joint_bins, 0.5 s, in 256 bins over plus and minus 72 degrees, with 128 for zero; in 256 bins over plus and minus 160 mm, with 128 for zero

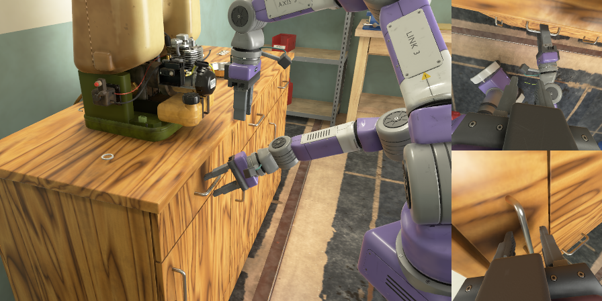R joints -10 108 43 30 0 19 16, 623 283 742, 37 79 -48, -34 -37 -87, 45. L joints -39 54 -75 81 35 70 15, 527 243 990, 3 2 -100, 72 -69 1, 32. Torso joints 179. Camera -249 623 1315, 82 -36 -44, -39 -92 1

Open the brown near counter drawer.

128 128 128 128 128 128 128 1 129 129 128 127 128 131 130 86 128
